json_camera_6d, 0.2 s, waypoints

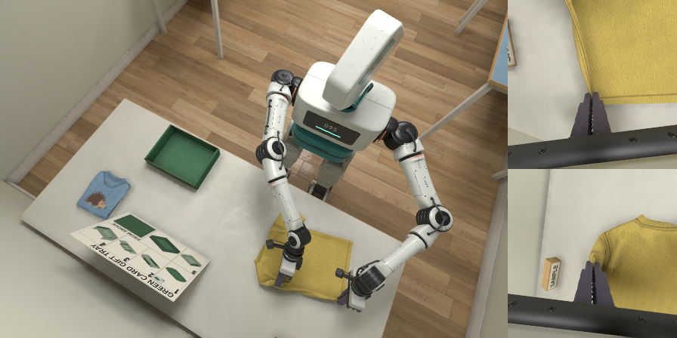R 94 433 1032, -21 81 55, 26 -50 83, 3. L 341 516 1058, -14 64 75, 29 -70 65, 3. Base. Camera 1196, 3 -36 -93
{"right": {"position": [0.094, 0.433, 1.032], "rotation": [-0.941, -0.322, 0.107, 0.264, -0.497, 0.827], "gripper": 0.003}, "left": {"position": [0.341, 0.516, 1.058], "rotation": [-0.947, -0.308, 0.086, 0.287, -0.700, 0.654], "gripper": 0.003}, "base": [0.000, 0.000, 0.000]}

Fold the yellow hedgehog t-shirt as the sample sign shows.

{"right": {"position": [0.094, 0.433, 1.032], "rotation": [-0.941, -0.322, 0.107, 0.264, -0.496, 0.827], "gripper": 0.002}, "left": {"position": [0.341, 0.516, 1.058], "rotation": [-0.948, -0.308, 0.085, 0.286, -0.700, 0.655], "gripper": 0.001}, "base": [0.012, 0.000, 0.034]}
